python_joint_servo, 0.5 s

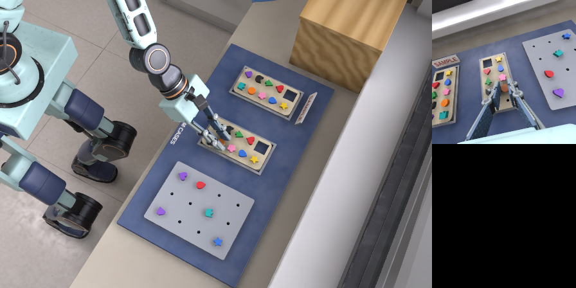R joints -64 39 -56 134 137 19 78, 529 68 50, 60 -8 -79, -13 -99 0, 19. Torso joints 299. Camera 672 -401 1098, -13 39 -91, 94 35 2
arm.servo_j([-1.114, 0.688, -0.971, 2.334, 2.393, 0.323, 1.363])
arm.gripper.move(0.019)
torso.move(0.299)

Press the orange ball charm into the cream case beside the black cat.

arm.servo_j([-1.098, 0.753, -0.955, 2.322, 2.428, 0.368, 1.365])
arm.gripper.move(0.000)
